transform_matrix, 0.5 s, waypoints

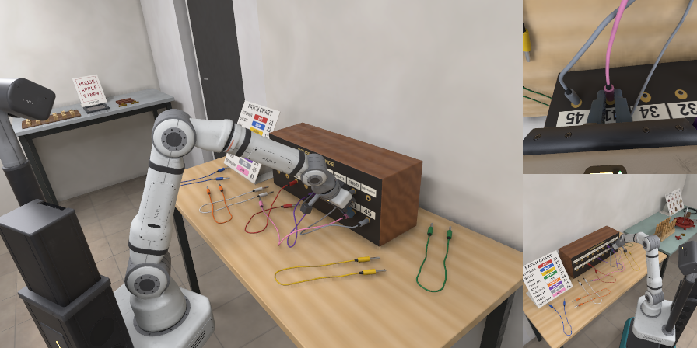R 482 -427 87, 49 -27 -83, 49 87 0, 12. Base. Camera -424 -698 682, 77 48 -43, 48 -87 -11
matrix: -0.721 0.488 0.492 0.482 0.405 0.873 -0.272 -0.427 -0.562 0.003 -0.827 0.087; gripper: 0.012
base: 0.000 0.000 0.000

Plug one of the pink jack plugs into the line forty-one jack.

matrix: -0.717 0.486 0.500 0.483 0.403 0.874 -0.271 -0.429 -0.568 0.007 -0.823 0.087; gripper: 0.000
